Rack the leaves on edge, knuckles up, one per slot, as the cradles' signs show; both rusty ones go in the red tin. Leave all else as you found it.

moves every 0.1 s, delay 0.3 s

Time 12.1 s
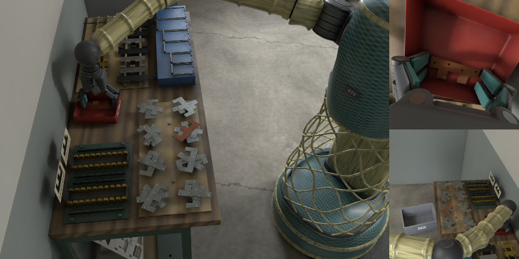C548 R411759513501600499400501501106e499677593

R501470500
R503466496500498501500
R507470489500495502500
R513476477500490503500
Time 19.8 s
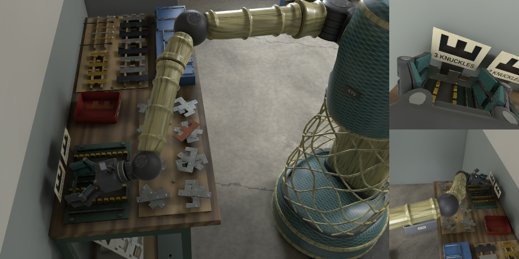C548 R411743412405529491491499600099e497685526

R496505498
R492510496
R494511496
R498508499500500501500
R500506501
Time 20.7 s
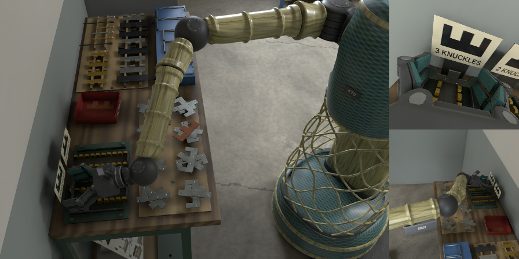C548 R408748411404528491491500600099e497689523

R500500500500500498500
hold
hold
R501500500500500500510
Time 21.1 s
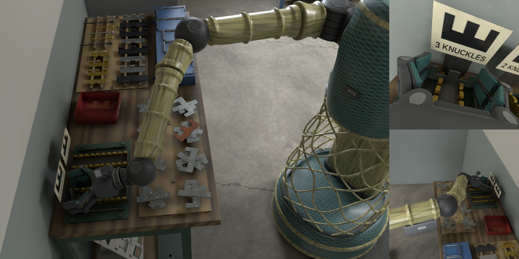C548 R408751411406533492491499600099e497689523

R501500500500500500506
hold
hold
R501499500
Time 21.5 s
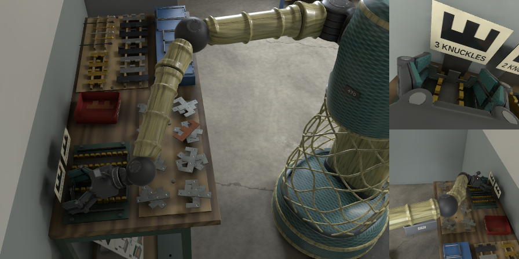C548 R408751411406534491491500600102e497689523

R505495500
R509490501
R513487505501496495500
R517487511502491488500
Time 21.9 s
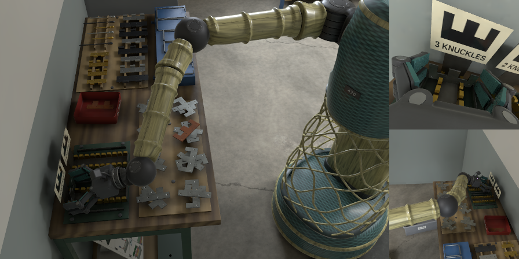C548 R408751411406534491491500600105e497689523

R523486524503487482500
R528487536505483478500
R530488544507481476500
R530491547508481476500e502483569
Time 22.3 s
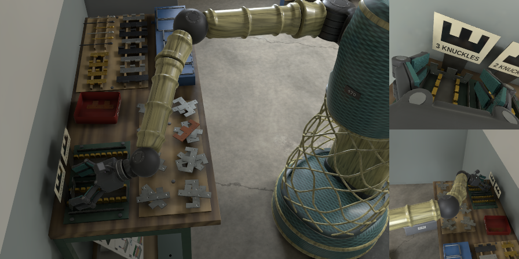C548 R413747413410542486485499599105e496684531

R530493549509482476500e505488563
R529495551511482477500e506492553
R529495552513482478500e507494545
R528497552514482479500e507497538
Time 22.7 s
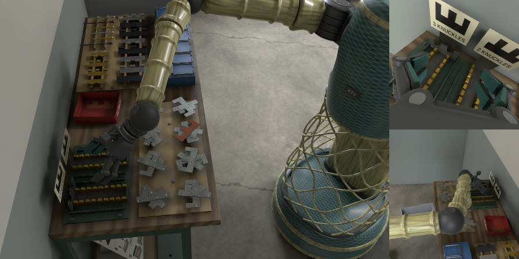C548 R426742431434569472460499591105e495674560

R528499553516482480500e506500530
R527501554517481481500e506499525
R526501554519481482500e505498518
R526502554521482483500
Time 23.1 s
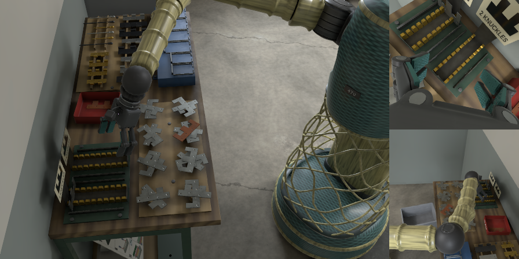C548 R438740453466590473437499578105e497671581

R525505553523481484500
R523507551524481485500
R519510542523483487500
R514512531520485490500
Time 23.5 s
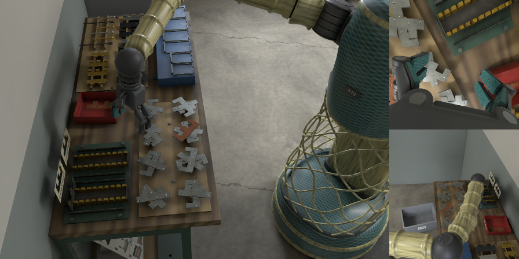C548 R449741477494600494418499557105e500671590

R508510518515489494500
R504507508510493497500
R502504503
R501502500502499499500
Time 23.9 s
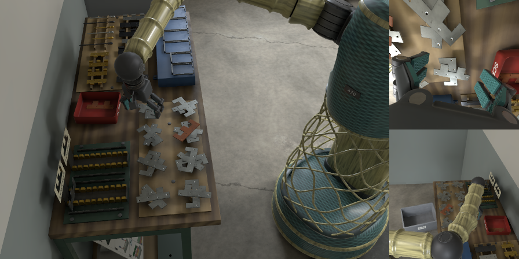C548 R456745495509596525406500534105e500669589

hold
hold
hold
hold
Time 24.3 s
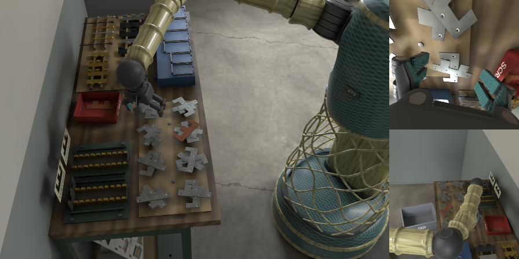C548 R457748498510594534404500528105e499669586

hold
hold
hold
R501503500
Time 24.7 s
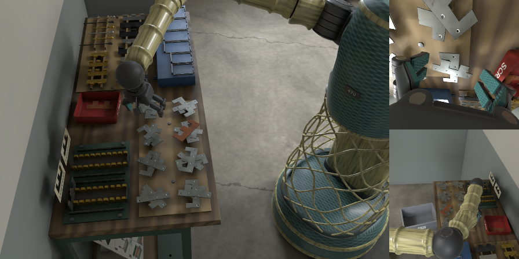C548 R457748497510593534404500528105e499669586

R501508500501500500500
R501512500
R500513500
R500511500
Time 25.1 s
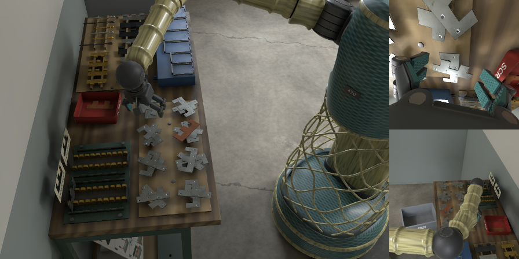C548 R457748497510593534404500528105e499669586

R501508500
R501505500
hold
hold
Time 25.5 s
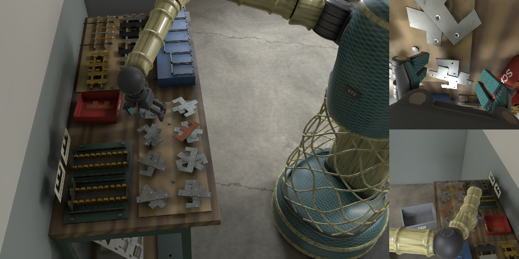C548 R457753498510593535404500528105e498671585

hold
hold
hold
R501499499500500500485
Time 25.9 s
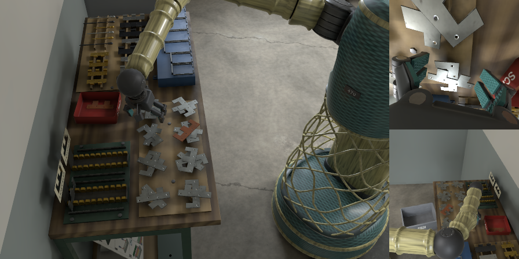C548 R457755498510593535404500528105e498672585

hold
hold
hold
hold
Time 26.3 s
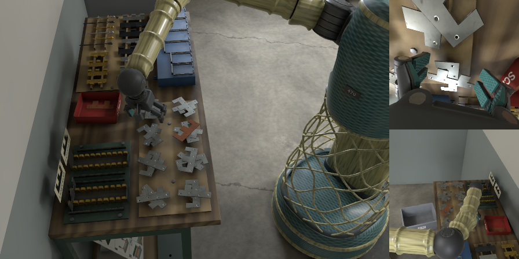C548 R457755497510593535404500528099e498671585

R500497500
R500493500
R501486500e501498503
R501480500e502496504
R499479497496503502500
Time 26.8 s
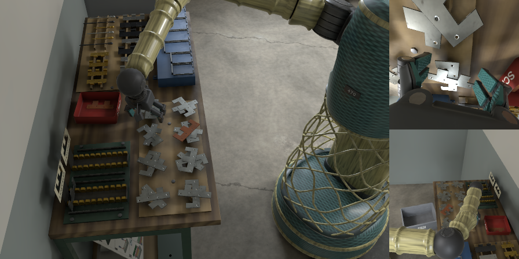C548 R457754498510593535404500528099e498671585

R496482492489508504500
R489484484482514507500
R480487475476519511500
R474489467474521514500
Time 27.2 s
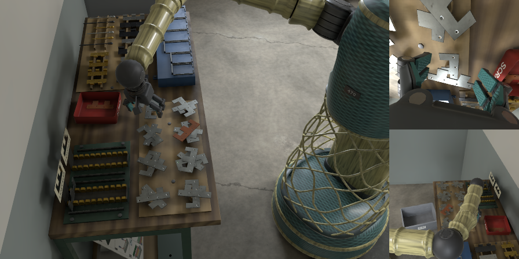C548 R457747496509595530405500531099e499670587

R470492463474522517500
R468495460475522520500
R467497460476522521500e500508505
R466499460478521523500e497509497
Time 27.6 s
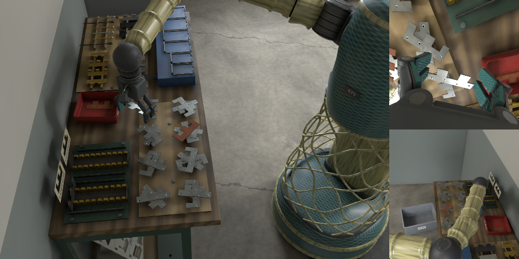C548 R448742485497600496417499556099e501671595

R465500460481521525500e495508489
R466501461483520525500
R467502464485519525500
R467503466488519526500
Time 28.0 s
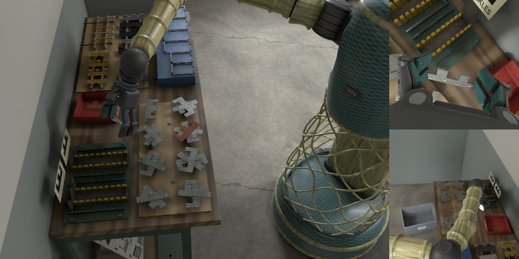C548 R433741468462588472440499580099e501673596

R465505467490520528500
R467506470492519527500
R471507476494517524500e491527450
R478505485496513519500e494524459
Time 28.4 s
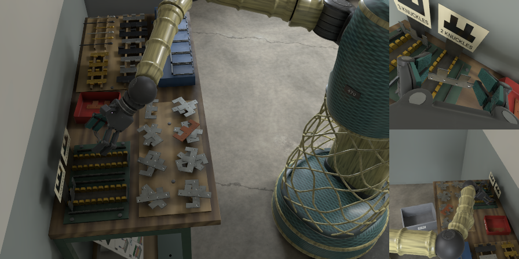C548 R418742453426562473466500594099e497677583

R486505492498509514500e497516471
R493502496499505508500
R498501499
R500500500
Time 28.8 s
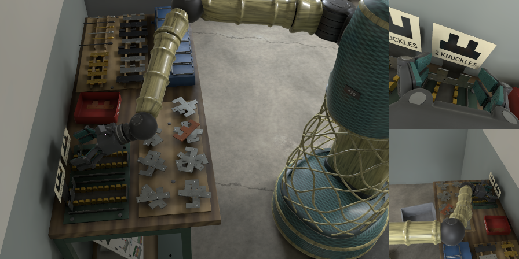C548 R407745445407534488487500599099e493686563

R500499500500500501500
hold
hold
R499500500
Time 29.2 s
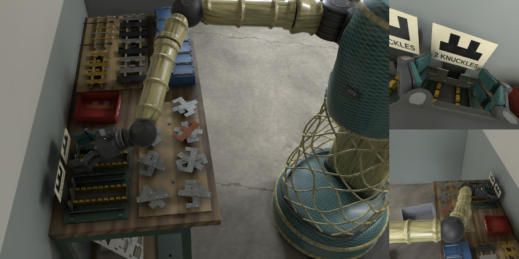C548 R405745444405530491490500600099e493688559

R497502500500501501500
R498504499
R500506499500500501500
R501507500
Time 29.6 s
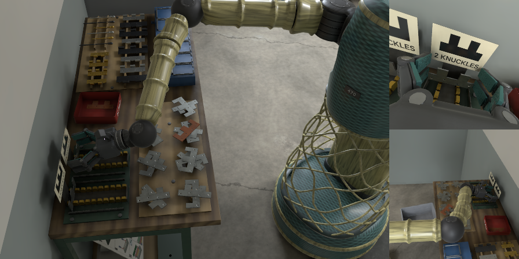C548 R405745444405529491490500600099e493688558

R500508500
R499508500501500497500
R498507500501500494500
R499504500
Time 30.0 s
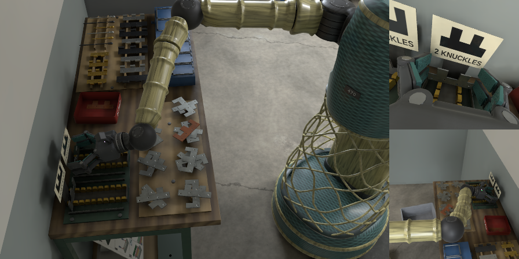C548 R404748444404528491491500600099e493690557

R500501500500500498500
hold
hold
R500499500500500500510
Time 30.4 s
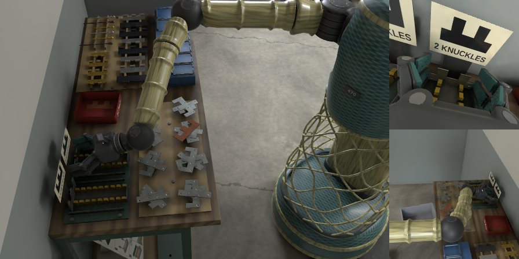C548 R404751444406533491491500600099e493690557

R500499499500500500507
hold
hold
R502499500
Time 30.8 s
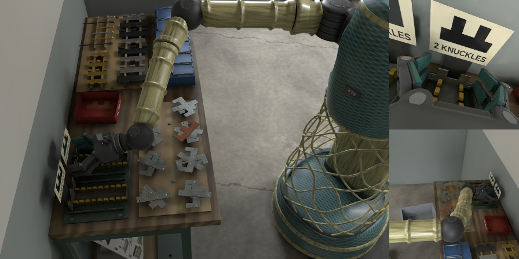C548 R404751444406534491491500600104e493690557

R505495501
R509490501
R513485503504498500500
R517482506509495499500
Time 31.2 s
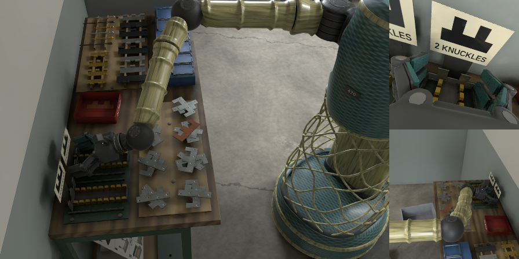C548 R404751444406534491491500600106e493690557

R522480513520490496500
R527480520529487495500
R530482524534484494500
R530486526537482493500
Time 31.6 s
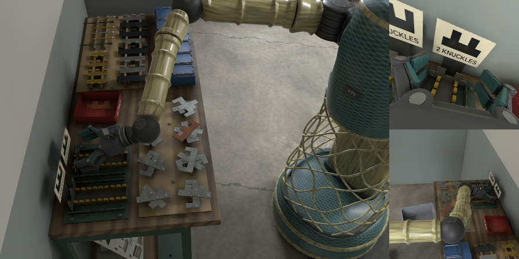C548 R410745446407536490485490598106e493686561

R530489528537481493500
R530492529536480494500
R529494529535478493500
R529495529535477493500
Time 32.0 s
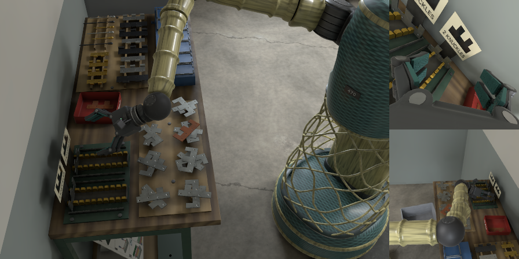C548 R423737457413548489460447575106e496670573

R529496529535476493500e514477527
R528498530534474493500e514480526
R527500530532473492500e515480526
R527501529531473492500e515481524
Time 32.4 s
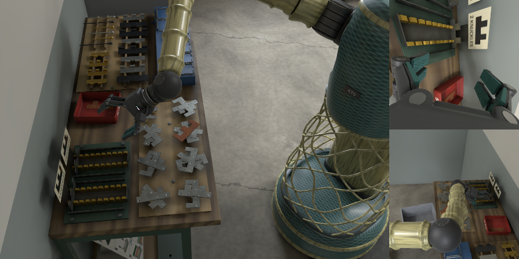C548 R435735470421561489439424523106e502657584

R528503528531471492500e515484523
R527504528530470492500
R525506528528469492500
R524508527527468491500
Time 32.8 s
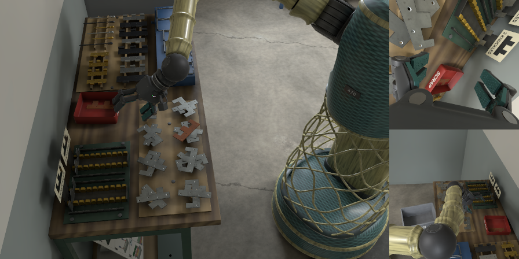C548 R447735482432573491435434461106e508649596

R524511526527467490500
R522513524525467490500e508496513
R517516519521471490500e504500508
R512517513517477491500
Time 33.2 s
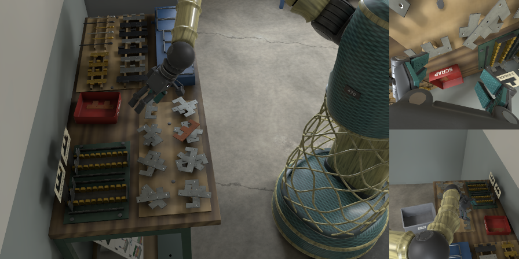C548 R457738495445583494460467414106e514644605

R506515507511487493500
R503511503505495496500
R502506501
hold
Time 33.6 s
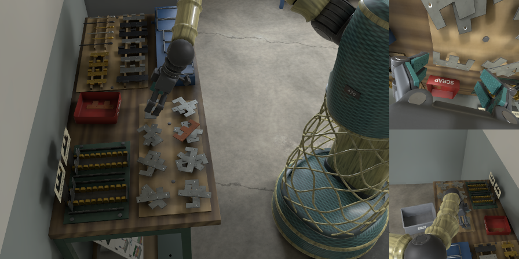C548 R464745502457590499495497400106e516643609

hold
hold
hold
R500504500501499500500
